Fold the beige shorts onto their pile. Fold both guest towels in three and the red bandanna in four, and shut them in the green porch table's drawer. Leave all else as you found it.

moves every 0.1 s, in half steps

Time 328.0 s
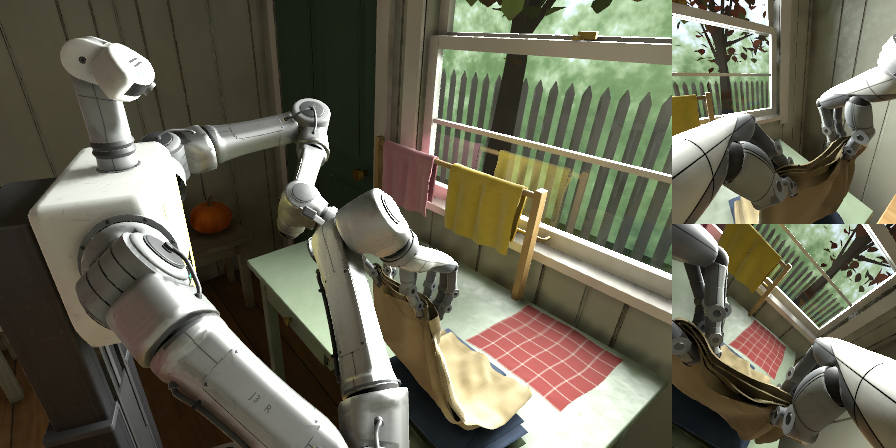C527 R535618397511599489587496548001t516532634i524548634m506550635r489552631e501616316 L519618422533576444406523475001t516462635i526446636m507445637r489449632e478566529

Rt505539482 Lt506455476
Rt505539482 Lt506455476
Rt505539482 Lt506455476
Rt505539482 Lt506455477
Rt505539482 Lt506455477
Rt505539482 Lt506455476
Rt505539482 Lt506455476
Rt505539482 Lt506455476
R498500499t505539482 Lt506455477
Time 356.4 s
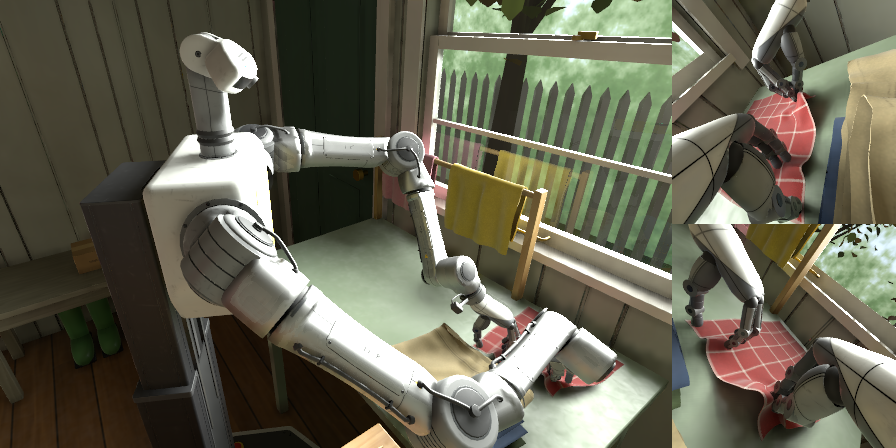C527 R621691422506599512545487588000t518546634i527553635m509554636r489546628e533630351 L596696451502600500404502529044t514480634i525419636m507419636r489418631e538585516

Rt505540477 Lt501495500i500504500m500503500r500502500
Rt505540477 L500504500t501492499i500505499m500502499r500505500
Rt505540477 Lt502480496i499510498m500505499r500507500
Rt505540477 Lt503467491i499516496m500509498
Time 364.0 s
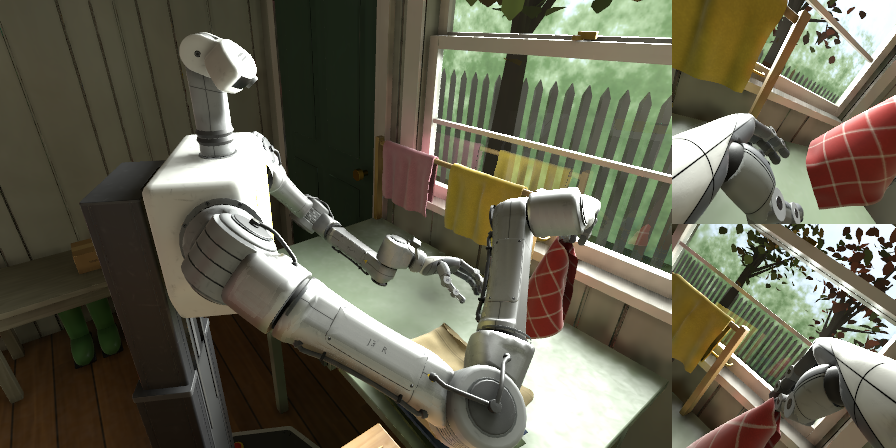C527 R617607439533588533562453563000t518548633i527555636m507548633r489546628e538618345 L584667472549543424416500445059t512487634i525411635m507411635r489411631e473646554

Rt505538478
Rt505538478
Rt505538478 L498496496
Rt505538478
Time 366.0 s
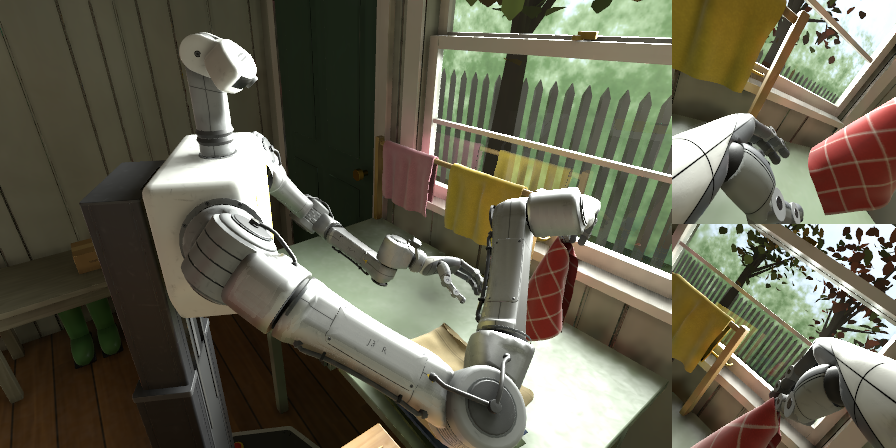C527 R617607439533588533562453563000t518548634i527556636m507548633r489546628e538618345 L584667471549542424416500445059t512487634i525411635m507411635r489411631e473646554

Rt505538478
Rt505538478
Rt505538478
Rt505538478
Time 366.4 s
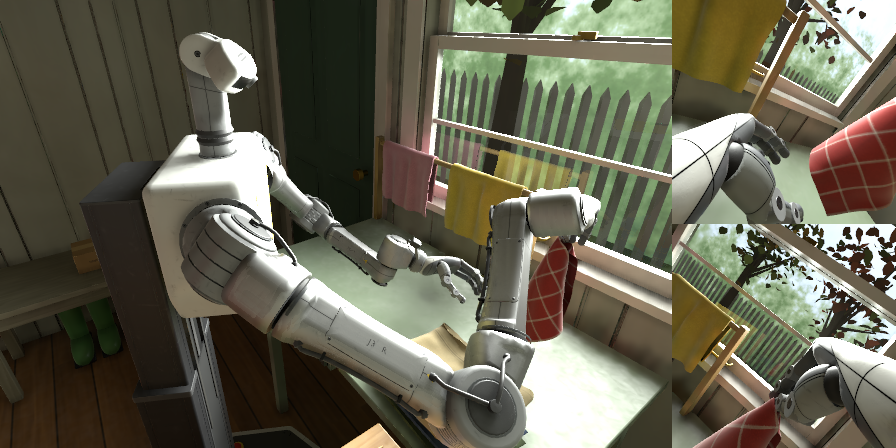C527 R617607439533588533562453563000t518548634i527556636m507548633r489546628e538618345 L584667471549542424416500445059t512487634i525411635m507411635r489411631e473646554

Rt505538478
Rt505538478
Rt505538478
Rt505538478
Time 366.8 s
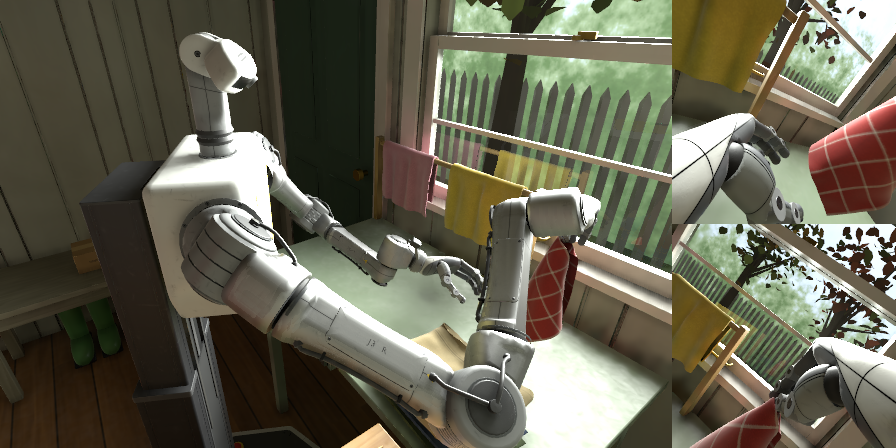C527 R617607439533588533562453563000t518548634i527556636m507548633r489546628e538618345 L584667471549542424416500445059t512487634i525411635m507411635r489411631e473646554

Rt505538478
Rt505538478
Rt505538478
Rt505538478
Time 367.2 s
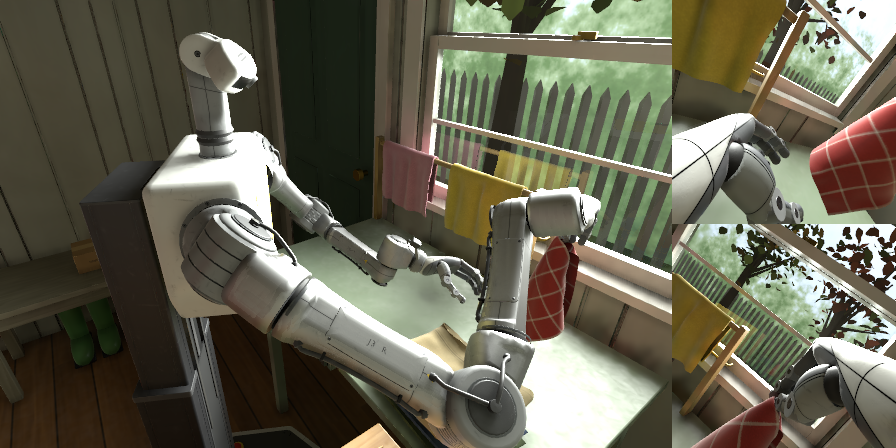C527 R617607439533588533562453563000t518548634i527556636m507549633r489546628e538618345 L584667471549542424416500445059t512487634i525411635m507411635r489411631e473646554

Rt505538478
Rt505538478
Rt505538478
Rt505538478
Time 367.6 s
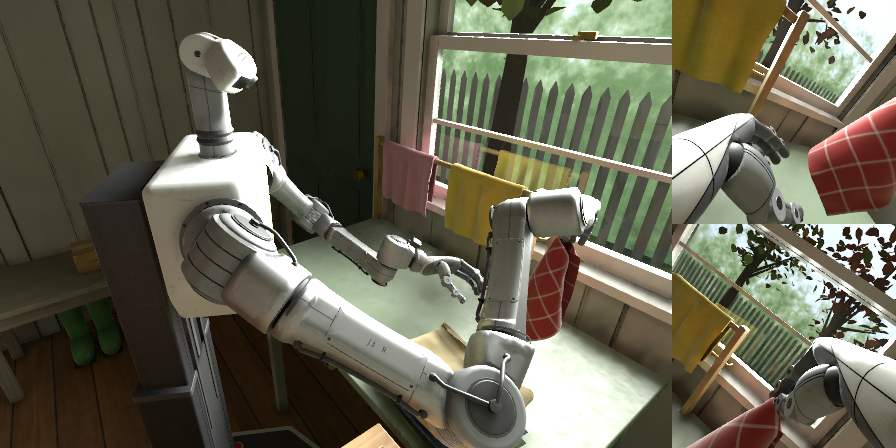C527 R617607439533588533562453563000t518548634i527556636m507548633r489546628e538618345 L584667471549542424416500445059t512487634i525411635m507411635r489411631e473646554

Rt505538478
Rt505538478
Rt505538478
Rt505538478
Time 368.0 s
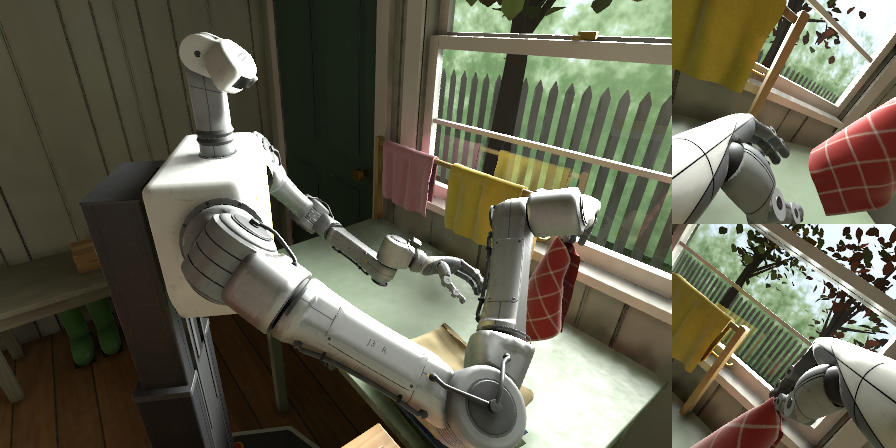C527 R617607439533588533562453563000t518548634i527556636m507548633r489546628e538618345 L584667471549542424416500445059t512487634i525411635m507411635r489411631e473646554

Rt505538478
Rt505538478
Rt505538478
Rt505538478
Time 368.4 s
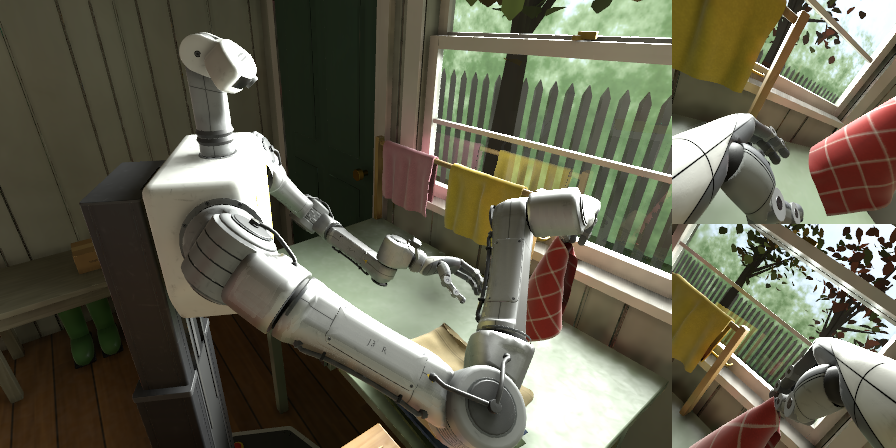C527 R617607439533588533562453563000t518548634i527556636m507548633r489546628e538618345 L584667471549542424416500445059t512487634i525411635m507411635r489411631e473646554

Rt505538478
Rt505538478
Rt505538478
Rt505538478
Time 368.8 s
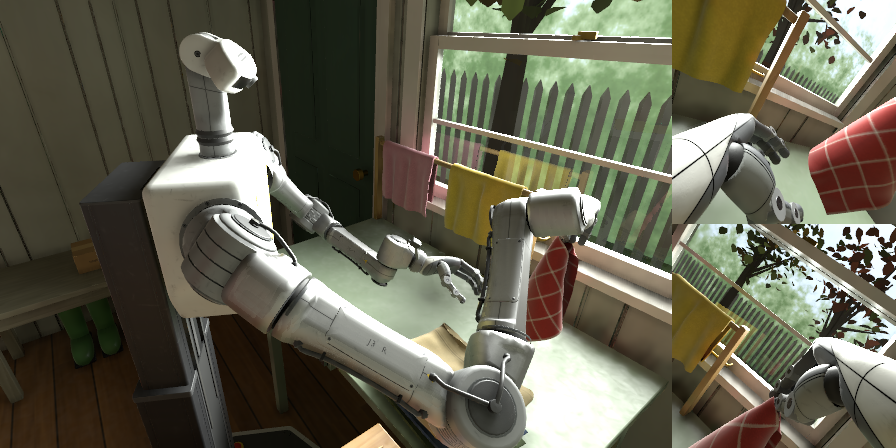C527 R617607439533588533562453563000t518548634i527556636m507548633r489546628e538618345 L584667471549542424416500445059t512487634i525411635m507411635r489411631e473646554

Rt505538478
Rt505538478
Rt505538478
Rt505538478
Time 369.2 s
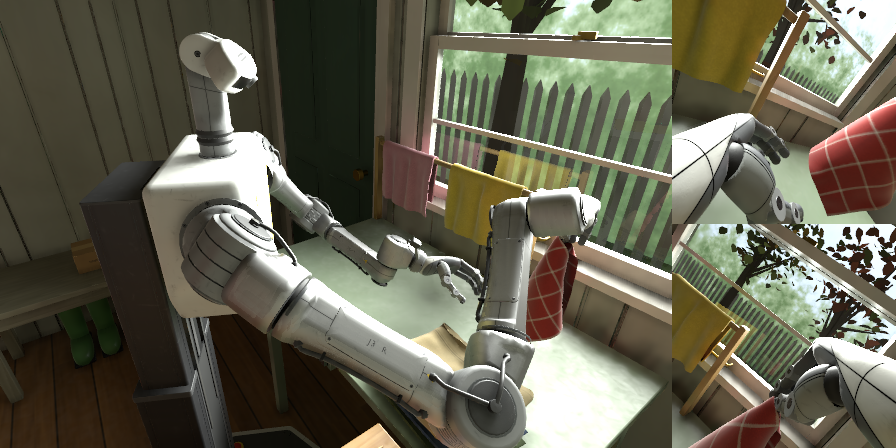C527 R617607439533588533562453563000t518548634i527556636m507548633r489546628e538618345 L584667471549542424416500445059t512487634i525411635m507411635r489411631e473646554

Rt505538478
Rt505538478
Rt505538478
Rt505538478
Rt505538478
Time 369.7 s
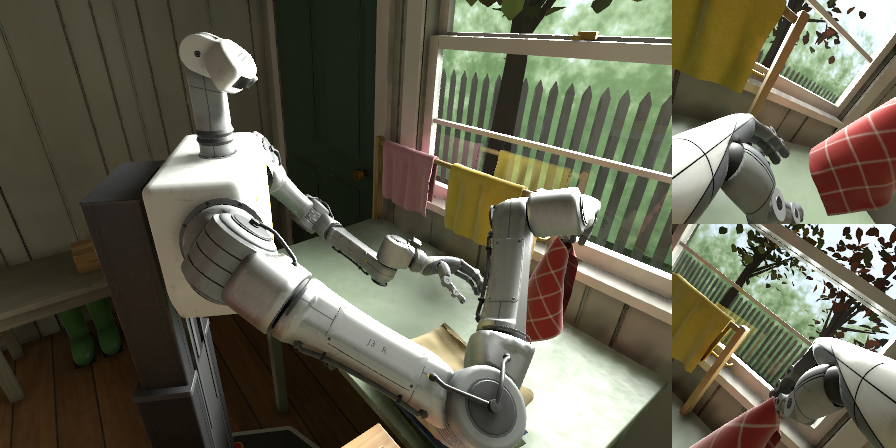C527 R617607439533588533562453563000t518548634i527556636m507548633r489546628e538618345 L584667471549542424416500445059t512487634i525411635m507411635r489411631e473646554

Rt505538478
Rt505538478
Rt505538478
Rt505538478
Rt505538478
Rt505538478
Rt505538478
Rt505538478
Rt505538478
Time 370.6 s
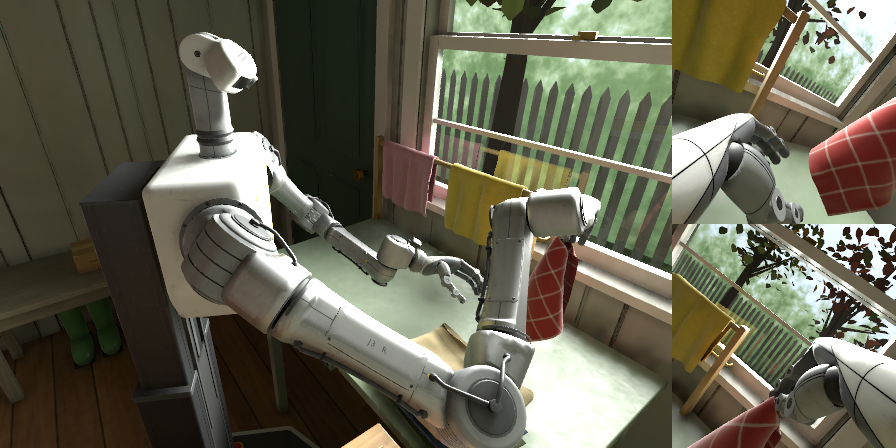C527 R617607439533588533562453563000t518548634i527556636m507548633r489546628e538618345 L584667471549542424416500445059t512487634i525411635m507411635r489411631e473646554

Rt505538478
Rt505538478
Rt505538478
Rt505538478
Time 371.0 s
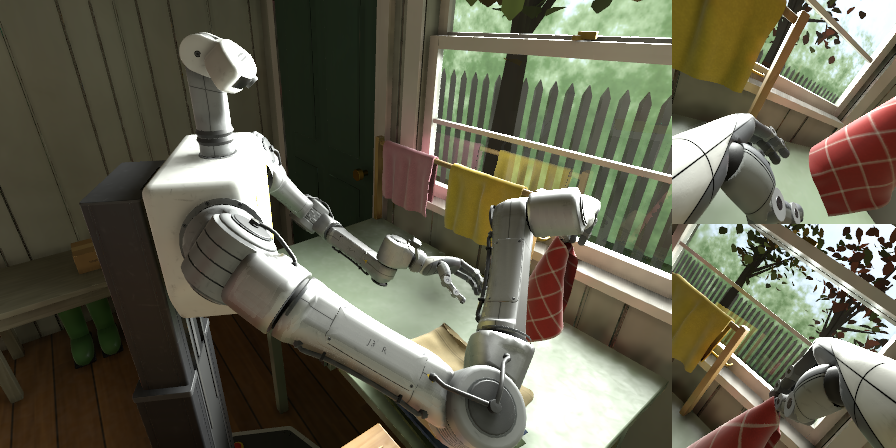C527 R617607439533588533562453563000t518548634i527557636m507548633r489546628e538618345 L584667471549542424416500445059t512487634i525411635m507411635r489411631e473646554

Rt505538478 B498502500
Rt505538478 B493510499
Rt505538478 B485520499
Rt505538478 B478530498
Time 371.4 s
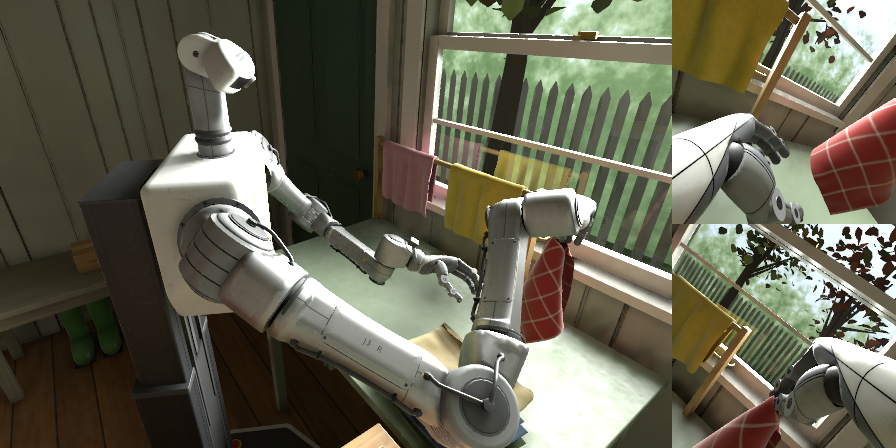C527 R614608441533588533562453562000t518548634i527557636m507548633r489546628e534618349 L581667474549543424416500446059t512487634i525411635m507411635r489411631e469646557

Rt505538478 B472539498
R492494506t505538478 B467546498
Rt505538478 B464549498
Rt505538478 B463551497
